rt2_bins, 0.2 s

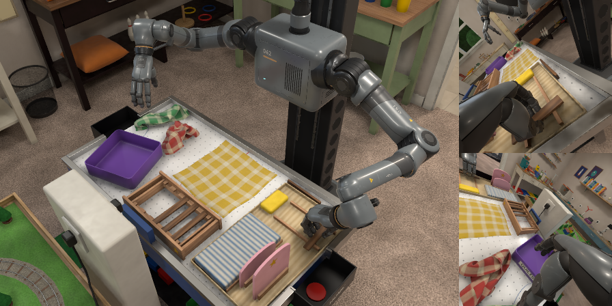R 451 -338 194, -1 1 -100, 83 56 0, 96, tips 17 -13 122, 29 106 123, 6 107 125, -18 107 121. L 422 397 29, 1 0 -100, 3 100 0, 15, tips 17 -32 123, 25 -64 124, 6 -63 124, -14 -61 121. Base. Camera 1115 752 1070, -50 -52 -69, -70 72 -4

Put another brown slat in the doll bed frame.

0 128 128 128 128 128 128 0 128 128 128 128 128 128 128 128 128 128 128 128 128 128 129 128 128 128 255 128 129 128 128 128 128 128 127 129 128 128 128 128 128 128
